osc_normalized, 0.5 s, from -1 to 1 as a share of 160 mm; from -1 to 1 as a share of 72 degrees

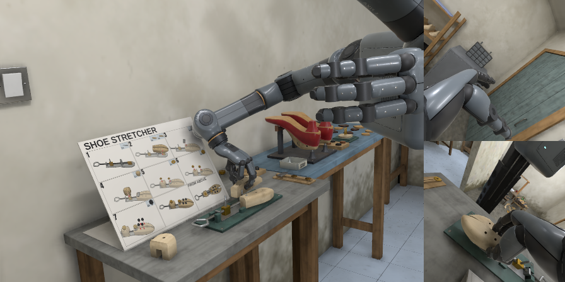R 433 -272 68, -4 -2 -100, -82 58 2, 27, tips 17 26 123, 26 70 124, 6 69 124, -13 42 57. L 374 425 429, 88 -48 -5, -48 -88 1, 96, tips 17 13 122, 29 -106 123, 6 -107 125, -18 -107 121. Base. Camera 532 894 465, -1 -98 -22, -100 3 -6

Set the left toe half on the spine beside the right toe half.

[0.001, 0.002, -0.069, 0.000, 0.000, 0.000, 0.73, 0.000, 0.000, 0.000, 0.000, 0.000, 0.000, 0.000, 0.000, 0.000, 0.000, 0.000, 0.000, 0.000, 0.000, 0.000, 0.000, 0.000, 0.000, -1.00, 0.000, 0.000, 0.000, 0.000, 0.000, 0.000, 0.000, 0.000, 0.000, 0.000, 0.000, 0.000, 0.000, 0.000, 0.000]
